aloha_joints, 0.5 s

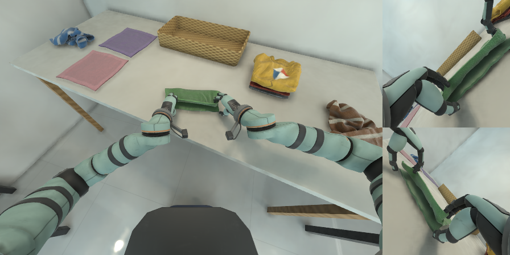R joints 51 59 -55 121 15 -54 84, 558 -112 30, 47 22 -85, 77 37 52, 36, tips 12 15 105, 18 63 105, 4 65 106. L joints 42 30 -43 119 10 -89 84, 558 68 30, 52 -5 -85, -85 9 -52, 36, tips 13 -15 105, 18 -64 105, 4 -63 105. Torso joints 153. Base. Head 0 45. Camera 200 -1 467, 51 0 -86, 0 -100 0
[0.736, 0.516, -0.756, 2.069, 0.181, -1.548, 1.471, 0.44, 0.013, -0.015, 0.105, 0.018, -0.064, 0.105, 0.004, -0.063, 0.105, 0.896, 1.028, -0.961, 2.116, 0.263, -0.935, 1.467, 0.45, 0.012, 0.015, 0.105, 0.018, 0.063, 0.105, 0.004, 0.065, 0.106, 0.153, 0.000, 0.000, 0.000, -0.001, 0.780]

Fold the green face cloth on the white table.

[0.748, 0.513, -0.734, 2.081, 0.285, -1.611, 1.464, 0.55, 0.013, -0.011, 0.105, 0.018, -0.069, 0.105, 0.004, -0.068, 0.105, 0.930, 1.042, -0.977, 2.135, 0.374, -1.003, 1.462, 0.55, 0.012, 0.011, 0.105, 0.017, 0.068, 0.106, 0.004, 0.069, 0.105, 0.152, 0.000, 0.000, 0.000, 0.001, 0.779]
